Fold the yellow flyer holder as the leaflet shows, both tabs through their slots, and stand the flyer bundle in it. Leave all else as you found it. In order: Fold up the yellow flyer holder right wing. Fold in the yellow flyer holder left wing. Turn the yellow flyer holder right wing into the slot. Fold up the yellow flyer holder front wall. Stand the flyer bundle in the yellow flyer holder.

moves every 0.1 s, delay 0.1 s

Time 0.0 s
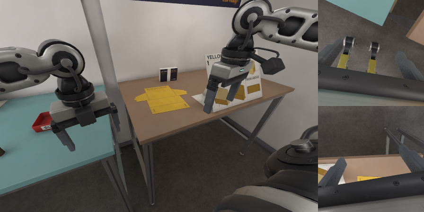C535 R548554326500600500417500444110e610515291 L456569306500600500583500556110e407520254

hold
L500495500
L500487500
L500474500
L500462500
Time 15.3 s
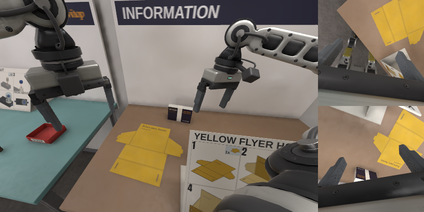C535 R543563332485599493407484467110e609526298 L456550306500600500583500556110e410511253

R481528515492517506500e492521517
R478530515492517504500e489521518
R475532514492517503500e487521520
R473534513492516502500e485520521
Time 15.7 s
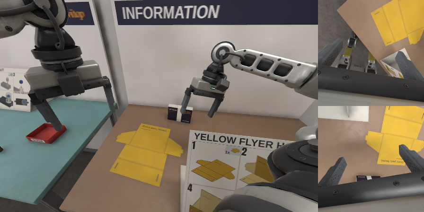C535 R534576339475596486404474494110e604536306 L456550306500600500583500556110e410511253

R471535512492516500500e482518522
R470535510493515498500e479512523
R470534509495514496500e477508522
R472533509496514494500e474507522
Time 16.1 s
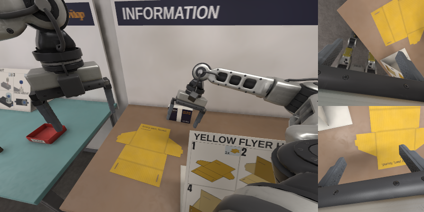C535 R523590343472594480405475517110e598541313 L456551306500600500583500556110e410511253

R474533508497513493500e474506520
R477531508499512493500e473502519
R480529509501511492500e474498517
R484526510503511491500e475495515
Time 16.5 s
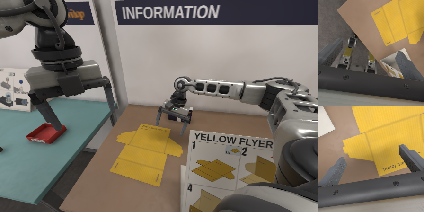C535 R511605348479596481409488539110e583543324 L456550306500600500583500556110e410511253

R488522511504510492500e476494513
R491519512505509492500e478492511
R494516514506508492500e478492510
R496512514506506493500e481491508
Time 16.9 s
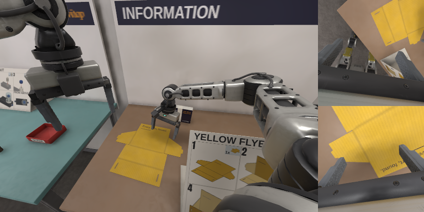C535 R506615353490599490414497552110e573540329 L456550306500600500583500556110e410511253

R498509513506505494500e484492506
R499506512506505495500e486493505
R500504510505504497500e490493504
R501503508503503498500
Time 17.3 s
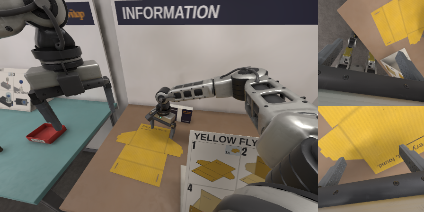C535 R505619358498600499419499558110e567537331 L456550306500600500583500556110e410511253

R500501505502501498500
R500501502501500499500
hold
hold
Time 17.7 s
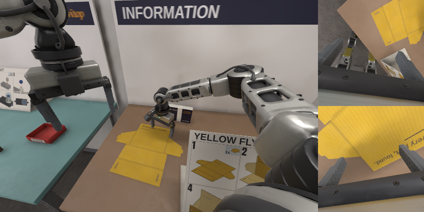C535 R505619360500600501420499560110e566537332 L456550306500600500583500556110e410511253

R500500500500500500460 L501505502501502500500
R500500500500500500460 L502511504501504500500
R500500500500500500460 L504520508502507500500
R500500500500500500480 L506529512504510501497
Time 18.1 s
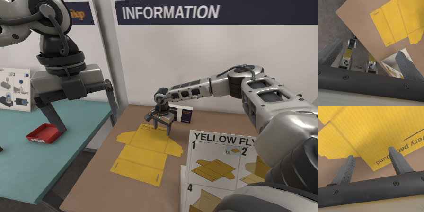C535 R505619360500600501420499560070e566537332 L457554308500600501585499552110e410512254

L508538514505513501500
L510543516506516501500
L510544518507517501500
L510545518506516501497
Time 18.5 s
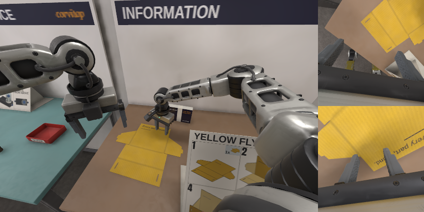C535 R505619360500600501420499560050e566536332 L461573315500599511595497530107e411523258

L510545518506516501500
L510545518507516501500
L510545518507516501500
L509545518506516501500
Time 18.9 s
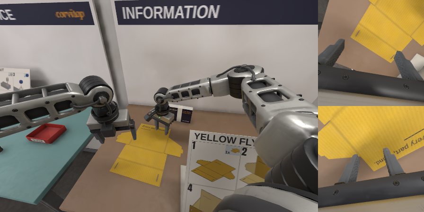C535 R505619360500600501420499560050e566537332 L465593323502598519600497505104e414534261

L510544518506516500500
L510543517506516500496
L508539515506514501500
L507532513505512501500
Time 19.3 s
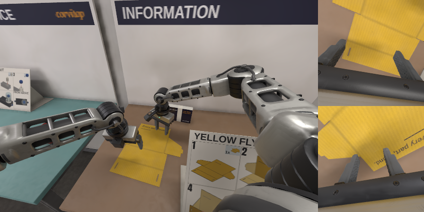C535 R505619360500600501420499560050e566536332 L470612330506596527598499482100e418545264

L505522509504508500500
L503514505503505500500
L501506502
hold
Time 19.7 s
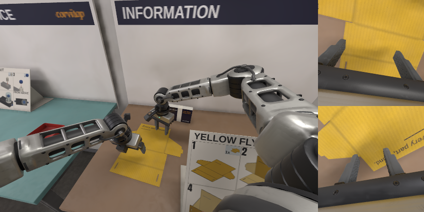C535 R505619360500600501420499560050e566537332 L471619333508595530596500473100e420549264

L500500500
hold
L500501500
L500505500
L501510500
L501517501
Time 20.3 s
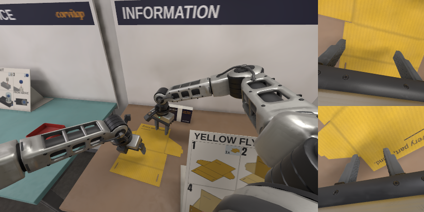C535 R505619360500600501420499560050e566537332 L471621333508595530596500473100e421550264

L501522501
L501520500
L500514500
L498511499500499500500
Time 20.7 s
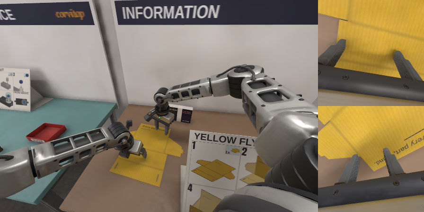C535 R505619360500600501420499560050e566537332 L472629333508595530596500473100e423555264

L494508498500498500500
L486509495499494500500
L476509492499490500500
L469510490499487500500
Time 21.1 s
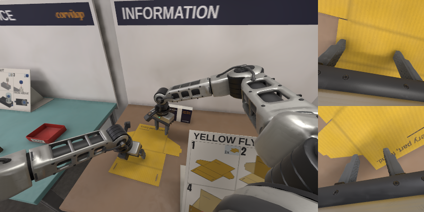C535 R505619360500600501420499560050e565537332 L468629332507595532598500479099e419555263

L467510490498487500500
L470511490498488500500
L475512491498490500500
L482513493498493500500
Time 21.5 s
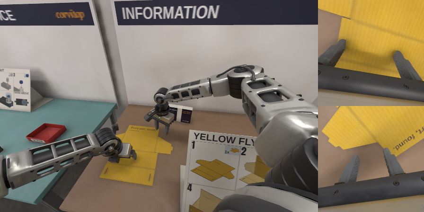C535 R505619360500600501420499560050e565537332 L458629329502594533600500494099e413554259

hold
L492514496497497500500
hold
hold
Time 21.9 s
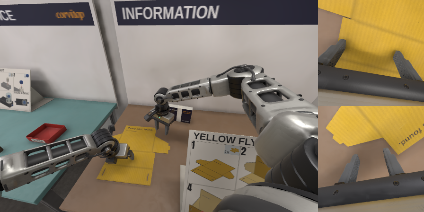C535 R505619360500600501420499560050e565537332 L456629329502594533600500496099e412553259

hold
hold
hold
R498501501
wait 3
R504510499500502500500 L494514497
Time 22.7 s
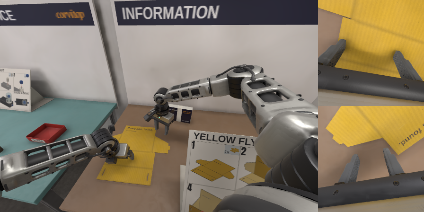C535 R504619360500600501420499560050e565537332 L456629329501595533600500496099e412553259

R509518497500504500500
R507522497 L495514498
R501521499500501500500
R498518500
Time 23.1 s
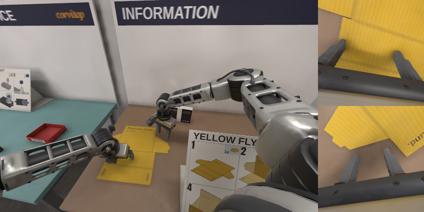C535 R507626359500600502422499562050e566539332 L456629329501595532600500496099e412554259

R499513501
R498507500
R498503499
R497503497
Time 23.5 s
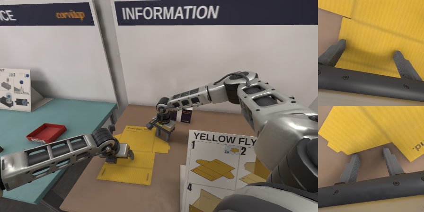C535 R507630359500600502422499563050e564541332 L456629329501595532600500496099e413554259

R496503495
R495503494
R495503494498500499500
R495500495494501494500
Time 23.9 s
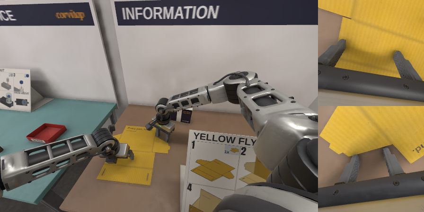C535 R506630358501600502422499562050e564541332 L456629329501595532600500496099e412554259

R495497496490500490500
R494497496492492492500 L496514499
R494498497496486497500e489498502
R495497497497491498500e490496502
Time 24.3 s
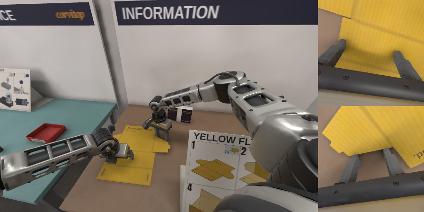C535 R506629358513599495417514554050e556541334 L456629329501595532600500496099e413553259

R494495495496498496500
R494492493496507498500
R494490491497514500500
R494489490498517502500
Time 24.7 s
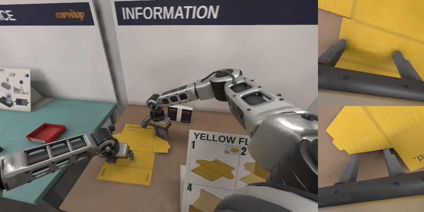C535 R506626357517598491421519559050e554540334 L456629329501595531600500495099e413553259

R494490489499517503500
R493489487501517505500
R493487485501517505500
R493487484500517506500
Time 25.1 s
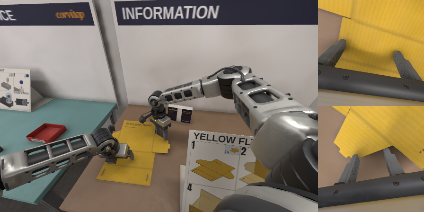C535 R505620353509599491443513581051e560537333 L456629329501595531600500495099e412553259

R493489483500517506500
R493490482501517505500
R493491482500517504500
R493493481500517504500
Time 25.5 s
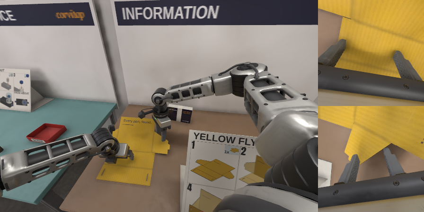C535 R503615348500600494463506593051e566535332 L456629329502595531600500495099e412553259

R493495481500517504500
R492497481500518503500e505496498
R493497483500518502500e502495499
R493499485501518500500
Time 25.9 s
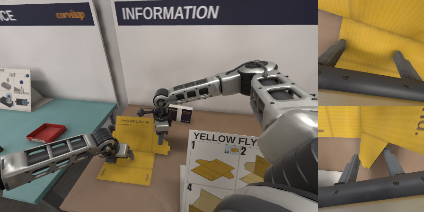C535 R501612340494600498493501600050e571533331 L456629329501595532600500496099e413553259

R495502486501517499500
R500505485500511497500
R505508485499505496500
R508509488499502497500
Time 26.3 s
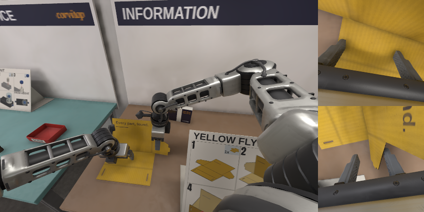C535 R501613334498600501511499599050e569533331 L456629329501595532600500496099e413554259

R509509491499500497480
R509507498
R508505504499500499461
R505503509498500500500
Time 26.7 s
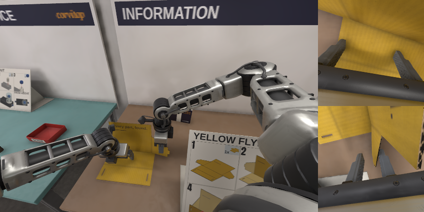C535 R505616332500600500511500599004e571534330 L456629329501595532600500496099e413554259

R501501511497500501500
R500501506
hold
R500501502
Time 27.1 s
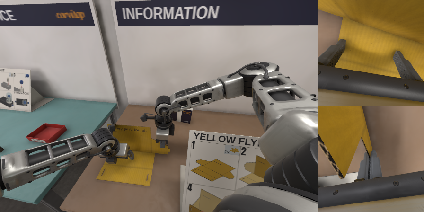C535 R505616335500600498511502599001e572534330 L456629329501595532600500496099e413554259

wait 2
R499501498500505500500
R498500495500511500500
R497500493500515500500
R497500493500517500500
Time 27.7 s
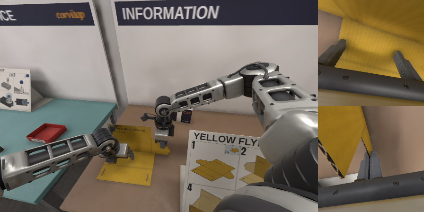C535 R505616334500600498520502598001e572534330 L456629329501595532600500496099e413554259

R496500493499518500500e496497501
R495500493499518500500
R495500493499518499500
R495500493499518499500
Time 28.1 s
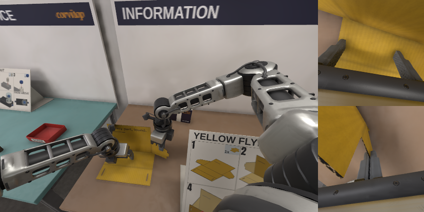C535 R504615330500600498548502588001e570534331 L456629329501595532600500496099e413553259

R494500494499518500500
R494500494499518500500
R493500495499518499500
R493500495499518499500
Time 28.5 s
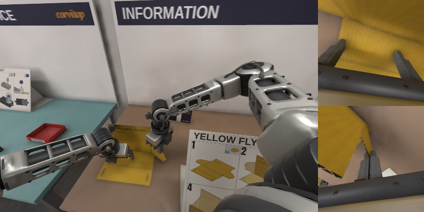C535 R502615327499600498568502573001e569534331 L456629329501595532600500496099e413553259

R493500495499518500500
R492500496500518500500
R492500496500518499500
R492500497499518500500
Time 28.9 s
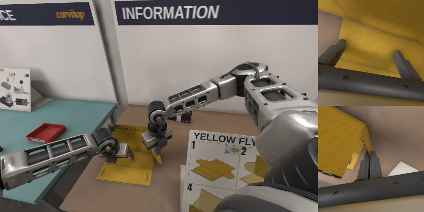C535 R499615325500600498586501551001e566535332 L456629329501595532600500496099e413553259

R491500498499518500500e492499502
R491500498499518500500e490499502
R491500498499518500500e493498502
R491500499499518500500
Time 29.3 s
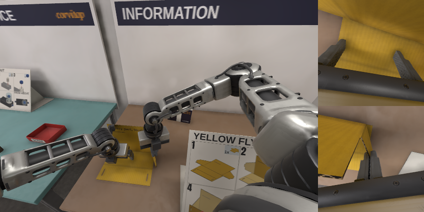C535 R495616323500600498598501522001e562535333 L456629329501595532600500496099e413553259

R491501499500518500500
R491501500500518500500
R493502500500515500500
R495504500501510500500 L496513499499498500495
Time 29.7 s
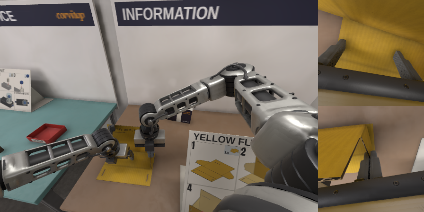C535 R492616323500600499600500498001e559536334 L456630329501595532600500496099e413554259

R497507499503505499500 L495507499
R499510499503501499500 L493500499499497500479
R500510499 L488489500499496499500
R500510500 L483477503500496498472
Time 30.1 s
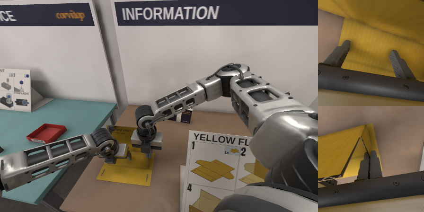C535 R491616322500600503599500488001e556536334 L455630329501595531600500498078e412553259

L472474505501494497500
L461477507501493496472
L455480508501492496500
L455482509500492496483
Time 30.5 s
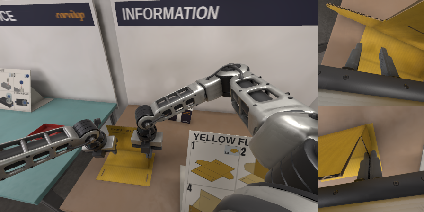C535 R491616323500600503599500488001e556536334 L441618331502595533600495508023e403547253

L459483512500492496500
L466486517501493497495
L481492526501496498500
L495498533500498498500
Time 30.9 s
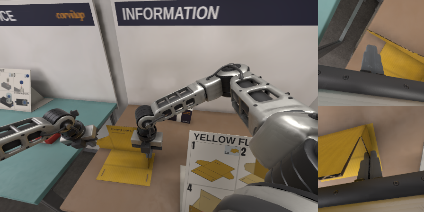C535 R491616323501600503599500488001e557536334 L425611337503594534598490519000e402546253

L502505532500498499500
L504510525
L504516512
L503519499
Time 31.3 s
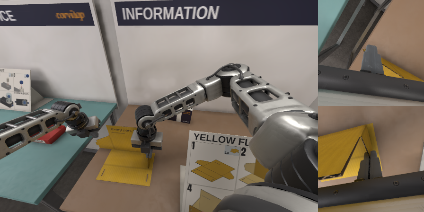C535 R490616322500600503599500488001e556536334 L426613349504594534597488520000e413549260

L500514488
L498508480
L499503476
L502502475
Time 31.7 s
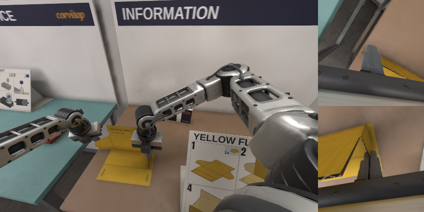C535 R491616323500600503599500488001e556536334 L426618344504594534597489520000e408550257

L507501476
L511501478
L514501481
L515502485
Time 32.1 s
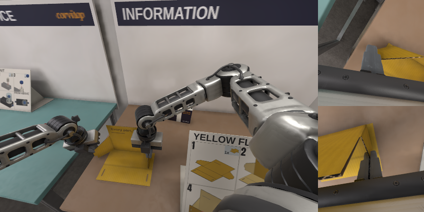C535 R491616323500600503599500488001e556536334 L430618332504594534597489521000e399548249

R500508500 L515502489
R500506500499500500500 L514501493
R500504500498500500500 L514501495
R500503501497500501500 L514501495
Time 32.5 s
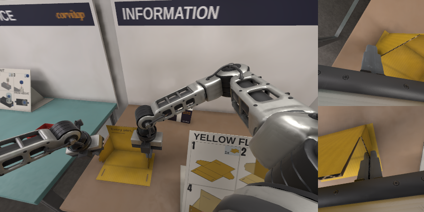C535 R491616322501600503599500488001e557536334 L436618327504594534597489521000e399548249

R501502501496499501500 L511501496
R501502501496499500500 L507500498
L504500499
hold
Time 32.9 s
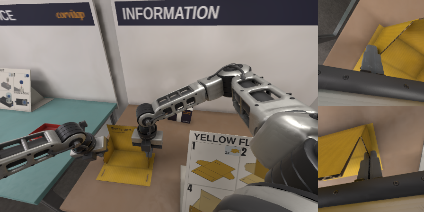C535 R491616323500600499599500488001e558536334 L440618326504594534597489521000e400548249

hold
hold
R501503500499498500500
L499501500
R501504500500499500500
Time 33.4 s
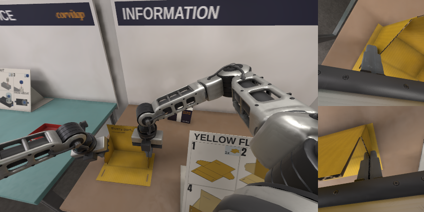C535 R491616323500600499599500488001e558536334 L440618325504594534597489520000e400548249

R501504499501499500500
R501505499502499500500
R501506499502499500500
R501508499
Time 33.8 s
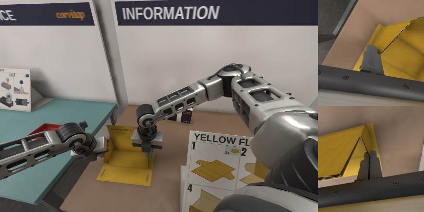C535 R491616322500600501599500489001e558536334 L440618325504594534597489520000e400548249

R501510500500499499500
R501511500
R501511500500500500500
hold
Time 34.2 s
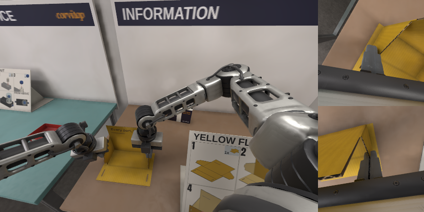C535 R491617323500600503599500489001e557536334 L440619326504594534597489521000e399548249

hold
L498500495499500500500
L496500488498501500510
L494502479496503501507
